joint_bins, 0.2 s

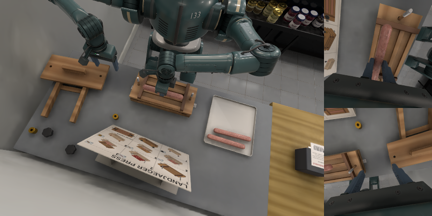R joints 138 66 -121 125 -67 91 57, 343 -270 202, -1 0 -100, -5 -100 0, 78. L joints 112 14 -102 102 -70 80 -11, 386 -7 157, 0 0 -100, -100 8 0, 23. Torso joints 375. Base. Camera 729 18 835, -36 -2 -93, -20 98 6

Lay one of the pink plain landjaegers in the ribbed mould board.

128 128 128 128 128 128 128 180 121 127 122 131 119 120 133 50 128 128 128 128
